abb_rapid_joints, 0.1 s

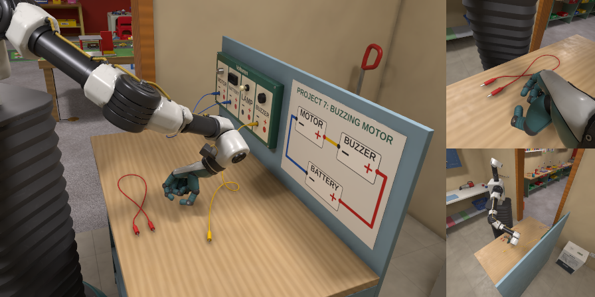R joints -18 66 72 106 -98 -92, 127 -517 868, -49 9 -86, 18 98 0, 10, tips 17 29 106, 18 65 108, 6 44 74, -10 40 66, -21 39 60. Torso joints 445. Base. Camera -606 -911 1464, 84 30 -45, 36 -93 5
MoveAbsJ [-18.4,65.5,72.3,105.6,-98.0,-92.3], vmax, fine, tool0;
g_MoveTo 10.3;
Set_thumb [17.4,28.9,106.5];
Set_index [17.5,64.9,107.6];
Set_middle [5.8,43.7,73.7];
Set_ring [-9.8,40.0,65.9];
Set_little [-21.5,39.5,59.8];
Set_torso [445.3];
Set_base [0.0,0.0,0.0];

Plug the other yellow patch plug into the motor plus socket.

MoveAbsJ [-18.3,65.5,72.1,105.5,-98.1,-92.5], vmax, fine, tool0;
g_MoveTo 10.7;
Set_thumb [16.8,28.8,106.4];
Set_index [17.4,65.2,107.4];
Set_middle [5.7,43.8,74.0];
Set_ring [-9.9,40.0,65.7];
Set_little [-21.3,39.5,59.9];
Set_base [-11.7,-6.1,1.2];
